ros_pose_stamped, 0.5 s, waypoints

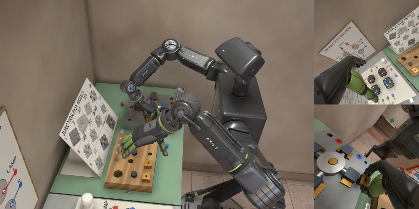R 405 -192 92, 0 0 -100, -100 -2 0, 28, tips 15 25 124, 24 68 126, 7 68 126, -10 42 56, -22 42 51. L 352 390 471, 0 0 -100, -100 0 0, 96, tips 15 12 123, 21 -106 124, 4 -106 125, -13 -107 122, -28 -104 102. Base. Camera 278 1019 1173, 6 -77 -63, -99 -10 3
right_pose: {position: {x: 0.4050, y: -0.1917, z: 0.0917}, orientation: {x: -0.716, y: 0.699, z: -0.003, w: 0.000}}
right_gripper: {position: 0.0282}
right_thumb: {thumb_x: 0.0147, thumb_y: 0.0251, thumb_z: 0.1240}
right_index: {index_x: 0.0237, index_y: 0.0682, index_z: 0.1256}
right_middle: {middle_x: 0.0067, middle_y: 0.0683, middle_z: 0.1255}
right_ring: {ring_x: -0.0100, ring_y: 0.0424, ring_z: 0.0560}
right_little: {little_x: -0.0220, little_y: 0.0423, little_z: 0.0509}
left_pose: {position: {x: 0.3523, y: 0.3904, z: 0.4706}, orientation: {x: 0.707, y: -0.707, z: 0.000, w: 0.002}}
left_gripper: {position: 0.0960}
left_thumb: {thumb_x: 0.0150, thumb_y: 0.0120, thumb_z: 0.1231}
left_index: {index_x: 0.0211, index_y: -0.1056, index_z: 0.1242}
left_middle: {middle_x: 0.0040, middle_y: -0.1062, middle_z: 0.1253}
left_ring: {ring_x: -0.0126, ring_y: -0.1069, ring_z: 0.1215}
left_little: {little_x: -0.0282, little_y: -0.1044, little_z: 0.1022}
base: {forward: 0.0000, left: 0.0000, turn_left: 0.000}

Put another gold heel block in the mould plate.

right_pose: {position: {x: 0.4045, y: -0.1958, z: 0.0843}, orientation: {x: -0.716, y: 0.698, z: 0.001, w: -0.001}}
right_gripper: {position: 0.0133}
right_thumb: {thumb_x: 0.0174, thumb_y: 0.0518, thumb_z: 0.1150}
right_index: {index_x: 0.0217, index_y: 0.0531, index_z: 0.1213}
right_middle: {middle_x: 0.0055, middle_y: 0.0540, middle_z: 0.1202}
right_ring: {ring_x: -0.0105, ring_y: 0.0419, ring_z: 0.0566}
right_little: {little_x: -0.0215, little_y: 0.0418, little_z: 0.0512}
left_pose: {position: {x: 0.3523, y: 0.3903, z: 0.4707}, orientation: {x: 0.707, y: -0.707, z: 0.000, w: 0.001}}
base: {forward: 0.0000, left: 0.0001, turn_left: 0.000}
